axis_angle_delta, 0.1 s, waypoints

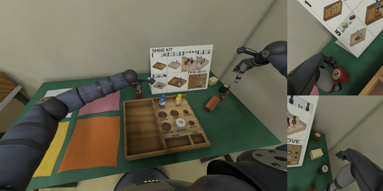R 500 -669 162, 0 1 -100, 77 -64 0, 96, tips 15 -12 123, 21 106 124, 4 106 125, -13 107 122, -28 104 102. L 596 -83 54, 0 0 -100, -94 34 0, 44, tips 15 -14 125, 24 -73 126, 7 -73 126, -10 -40 66, -21 -39 59. Base. Head -12 49. Camera 127 -17 544, 65 -14 -75, -21 -98 0

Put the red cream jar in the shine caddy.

right position: 0.0 0.0 0.0
left position: 0.0 0.0 0.0; gripper: 2.6; thumb: 0.1 -1.8 -0.3; index: -0.1 0.7 -0.1; middle: -0.1 0.7 -0.3; ring: 0.0 0.0 -0.4; little: 0.0 0.0 -0.3
head: 0.2 0.0
